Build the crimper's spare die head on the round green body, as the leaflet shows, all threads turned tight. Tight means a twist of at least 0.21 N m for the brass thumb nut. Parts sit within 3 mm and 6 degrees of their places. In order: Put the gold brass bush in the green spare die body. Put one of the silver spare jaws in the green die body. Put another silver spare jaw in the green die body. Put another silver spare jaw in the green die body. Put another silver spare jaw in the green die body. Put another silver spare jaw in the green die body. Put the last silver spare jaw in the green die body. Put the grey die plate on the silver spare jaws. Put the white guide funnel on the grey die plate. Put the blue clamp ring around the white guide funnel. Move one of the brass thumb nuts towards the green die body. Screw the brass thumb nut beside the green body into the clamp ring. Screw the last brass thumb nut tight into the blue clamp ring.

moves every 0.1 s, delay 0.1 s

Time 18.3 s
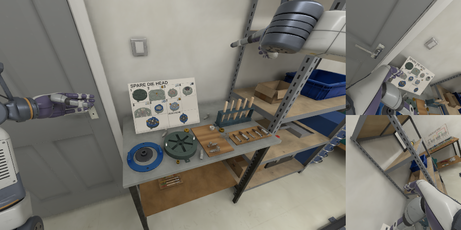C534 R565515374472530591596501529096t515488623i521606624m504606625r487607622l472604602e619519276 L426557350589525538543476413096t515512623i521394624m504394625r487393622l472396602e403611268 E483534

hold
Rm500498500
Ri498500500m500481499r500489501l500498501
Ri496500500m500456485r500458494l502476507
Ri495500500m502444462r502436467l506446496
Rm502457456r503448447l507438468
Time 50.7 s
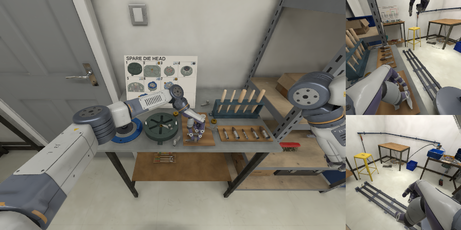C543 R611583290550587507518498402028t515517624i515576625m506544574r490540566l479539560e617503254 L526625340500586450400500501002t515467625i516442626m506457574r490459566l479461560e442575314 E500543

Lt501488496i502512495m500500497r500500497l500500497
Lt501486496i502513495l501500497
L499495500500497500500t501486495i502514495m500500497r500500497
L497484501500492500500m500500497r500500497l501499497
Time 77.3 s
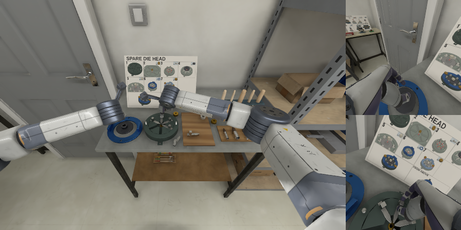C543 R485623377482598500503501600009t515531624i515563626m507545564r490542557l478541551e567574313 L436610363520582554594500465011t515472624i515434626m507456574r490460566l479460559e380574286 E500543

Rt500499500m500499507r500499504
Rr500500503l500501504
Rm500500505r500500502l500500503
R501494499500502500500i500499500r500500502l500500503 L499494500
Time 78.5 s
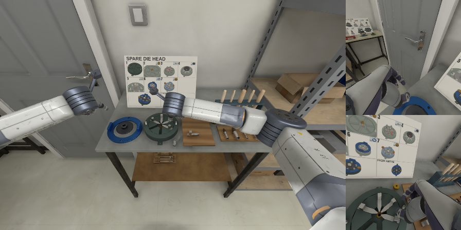C543 R501615363474594520564501577014t515526624i515567626m506543574r490540566l478539559e577576310 L416598363520582554594500465011t515472624i515434626m507456574r490460566l479460559e370567275 E500543

R531501471507542504500e497471506 L487500500
R532502471507540504500e493471506
R531503471507537502500e492475505
R526505476506530501500e493484503
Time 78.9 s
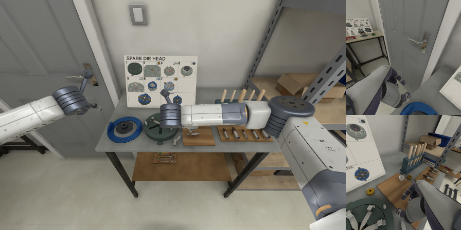C543 R514615352485590542595500533014t515526624i515567626m506543574r490540566l478539559e577565312 L411598363520582554594500465011t515472624i515434626m507456574r490460566l479460559e367565270 E500543

R518509482504523500500e494491502
R511510489502514500500e493493502
Re497498501
hold
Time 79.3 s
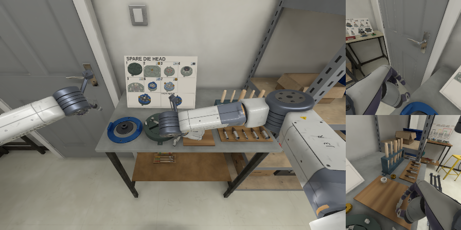C543 R521618346497587549600500506014t515526624i515567626m506543574r490540566l478539559e575561313 L411598363520582554594500465011t515472624i515434626m507456574r490460566l479460559e367565270 E500543

hold
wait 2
R500500500
R500503502
R500507505500501500500e497496501
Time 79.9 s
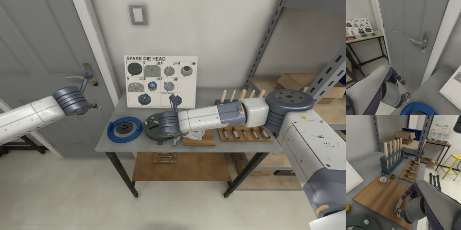C543 R521619346498587549600500505014t515526624i515567626m506543574r490540566l478539559e575561313 L411599363520582554594500465011t515472624i515434626m507456574r490460566l479460559e367565270 E500543

R499511506e493494502
R499512505e494495501
R499511502e496498501 Le500498500
R500508500e495496501
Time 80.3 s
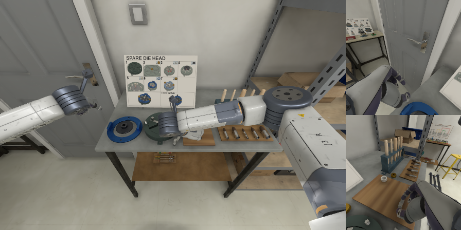C544 R521622348498587549600500505014t515526624i515567626m506543574r490540566l478539559e573560313 L411599363520582554594500465011t515472624i515434626m507456574r490460566l479460559e367565270 E500543

R501506499t500506500i500494500e497495501
R500501500e496491501
Ri500494500e496492501
Rt500505500i501493500
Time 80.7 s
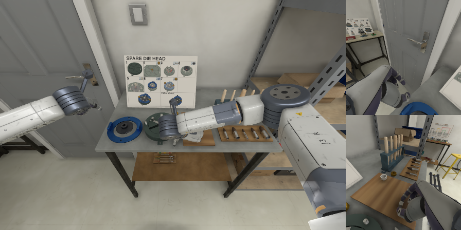C543 R521625348498587549600500504008t515530624i515563626m506543574r490540566l478539559e571557314 L411598363520582554594500465011t515472624i515434626m507456574r490460566l479460559e367565270 E500543

Rt500504500i501494500
Rt500504500i501493500
Rt500502499i500496498
Rt501508497i502491496m500500498r500501498l500500499
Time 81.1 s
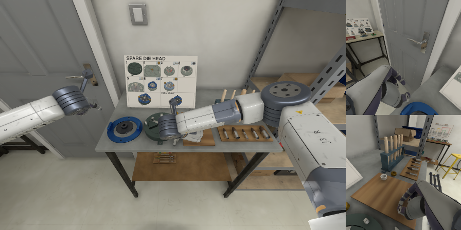C543 R521625348498587549600500504002t515534625i516558627m506543574r490540566l478539559e571556314 L411598363520582554594500465011t515472624i515434626m507456574r490460566l479460559e367565270 E500543

Rt501514495i502486494m500500497r500500497l501500497
Rt502515495
R499494500i502486495m500500497r500500497
R498485500500499501500m500500497r500500497l501500498e499480500
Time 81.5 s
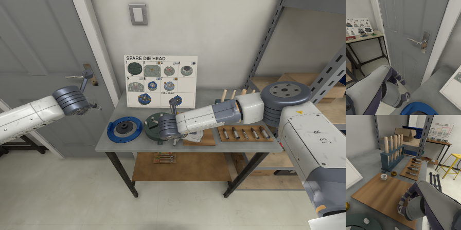C543 R521625348498587549600500504000t515534624i516556625m506544572r490540564l479539557e571556314 L411598363520582554594500465011t515472624i515434626m507456574r490460566l479460559e367565270 E500543

R492476501499496502500m500500497l500500498e494468499 Le500502499
R481471503499493502500m500500497r500500497l500500498e491465499
R466475504499490503500m500500497l500500498
R452480507499487505500
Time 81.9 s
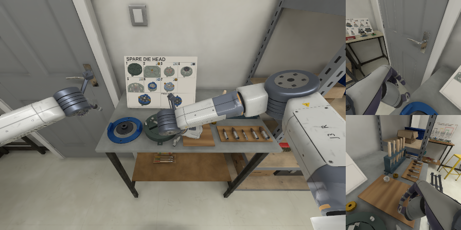C543 R518617348494588548600502509000t515535624i516556625m506544569r490540561l479539554e569547314 L411599363520582554594500465011t515472624i515434626m507456574r490460566l479460559e367566270 E500543

R444489509499484506500m500500497r500501497l500501498
R440495510498483506500
R441499509498483506500
R445501508498485506500m500501498r499501499l500501499e473513502
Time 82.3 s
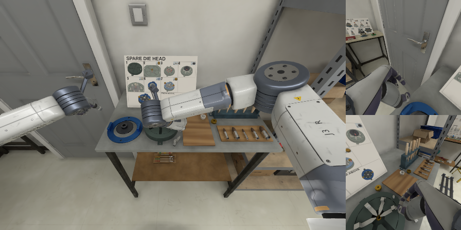C543 R496611352479587544595509529001t515535624i516556625m506544565r490541557l479540552e559544315 L411598363520582554594500465011t515472624i515434626m507456574r490460566l479460559e367566270 E500543

R453503507499487505500e477514501
R461506506499490504500e479521501
R471510505500493503500m500500499r500502499l500501499e486526500 L500500500
R483513503500496502500e493529500 Le499501499
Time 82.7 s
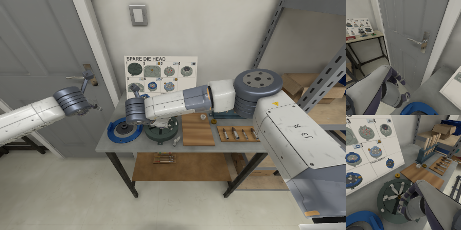C543 R476613354466587536588516545001t515535624i516556625m506545564r490541557l478541551e549550315 L411599363520582554594500465011t515472624i515434626m507456574r490460566l479460559e367566270 E500543

R492512501500497501500e499523500
Re501511500
hold
hold
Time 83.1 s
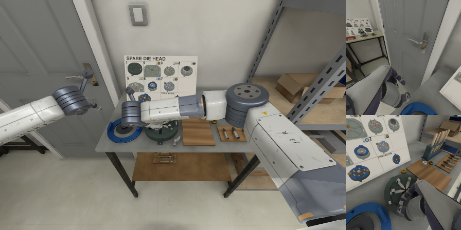C544 R471617355463586534586517549001t515535624i516556625m506545563r490543556l478542550e547558315 L411598363520582554594500465011t515472624i515434626m507456574r490460566l479460559e367566270 E500543

hold
R501503501500502500500
R503506502499504500500e499511499
R505507503
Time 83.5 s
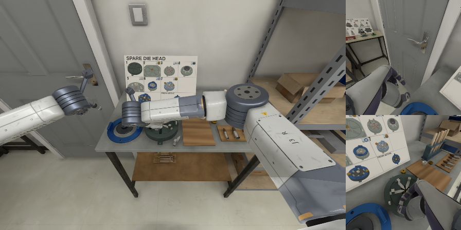C543 R472617355463586535586517548001t515535624i516556625m506545563r490543556l478542550e547558315 L411598363520582554594500465011t515472624i515434626m507456574r490460566l479460559e367566270 E500543

R507506504
R508505505500500499500
R507503504501500498500e505508500
R504503502502500496500e501511499
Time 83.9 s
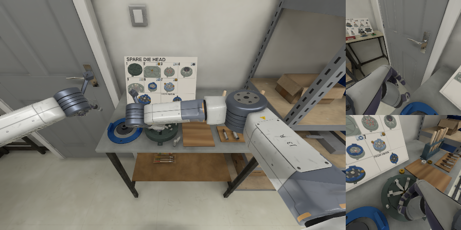C543 R474621357465587535587517546001t515535624i516556625m506545563r490543556l478542550e548563315 L411600363520582554594500465011t515472624i515434626m507456574r490460566l479460559e367566270 E500543

R501504500503500494500e493510499
R498504499505500492500e486508498
R496506498506500491500e484509497
R495505497505500493500e486508497
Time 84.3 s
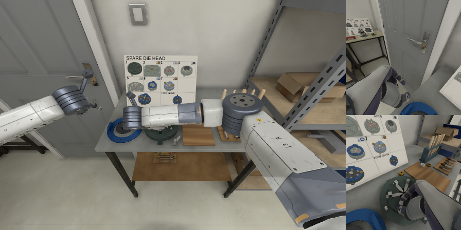C544 R475621357472588539588507546001t515535624i516556625m506545563r490543556l478542550e546565315 L411598363520582554594500465011t515472624i515434626m507456574r490460566l479460559e367566270 E500543

R496504497503500495500e490509497
hold
R499501500
hold
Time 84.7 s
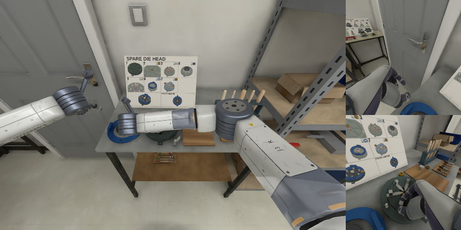C543 R474623357478588542589500546001t515535624i516556625m506545563r490543556l478542550e542569314 L411599363520582554594500465011t515472624i515434626m507456574r490460566l479460559e367566270 E500543

hold
hold
Rt501507498i501493498
Rt500501500i500499500
Rt500498500i500502500
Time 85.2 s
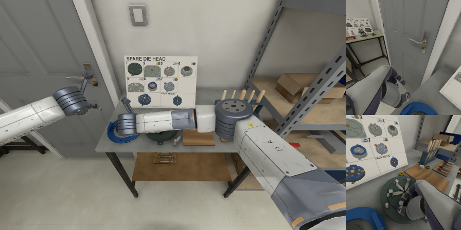C543 R474623357478588542589500546002t515534624i516557626m506545563r490543556l478542550e542569313 L411599363520582554594500465011t515472624i515434626m507456574r490460566l479460559e367566270 E500543

Rt500496500i499504500
Rt500493499i499508499m500500502r500499502l500499501
Rt500494500i499508499m500501504r500497504l501498505
Rt500498500i499505500m500499507r500499505l500498504
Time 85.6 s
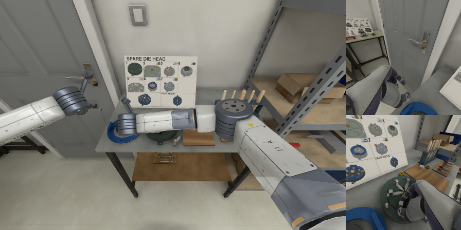C543 R474623357478588542589500546010t515529624i515562625m506545564r490542557l478542551e542569313 L411599363520582554594500465011t515472624i515434626m507456574r490460566l479460559e367566270 E500543

Ri500502500m500499504r500499503l501498506
R503495498500499500500m500498505r500501504
R507486496500498500500i500499500m500499504l501499504
R517483490500493500500r500501503e526480506
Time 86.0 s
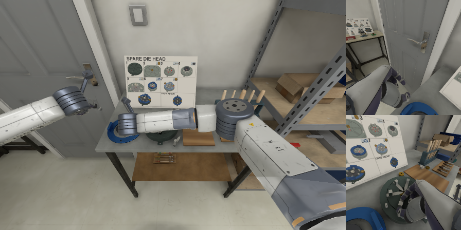C543 R475622356477588542588500547012t515528624i515566625m507543570r490541562l479539557e542569314 L411599363520582554594500465011t515472624i515434626m507456574r490460566l479460559e367566270 E500543

R532489481500486500500m500500502r500500502e547475506 Le500500500
R546496473500478500500m500501502e567478502
R552499469500474500500r500499501
R550502470500474500500t500499500i500501500r500499501
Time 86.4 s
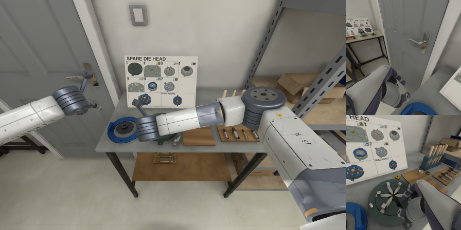C543 R487618348469587537576500565011t515528624i515566625m507543573r490542564l479539559e559561315 L411599363520582554594500465011t515472624i515434626m507456574r490460566l479460559e367566270 E500543

R543502473500478500500
R532504479499484500500r500499501
R522508485499489500500
R513509491499493500500
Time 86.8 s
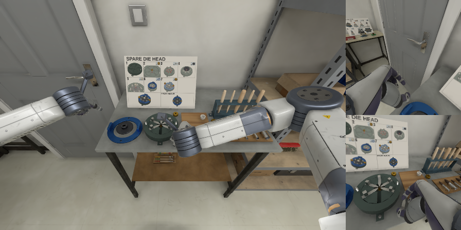C543 R503619338460587527555500583013t515527624i515566625m507544574r490540566l479539559e585557310 L411599363520582554594500465011t515472624i515434626m507456574r490460566l479460559e367566270 E500543

R506506496
hold
hold
R496505503
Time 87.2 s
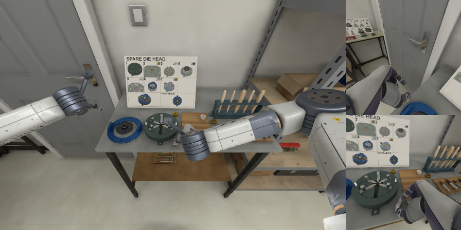C543 R505621336458588525551500586013t515527624i515566625m507544574r490540566l479539559e591557307 L411599363520582554594500465011t515472624i515434626m507456574r490460566l479460559e367566270 E500543

R494509504
R495513504
R497513502
R499510500
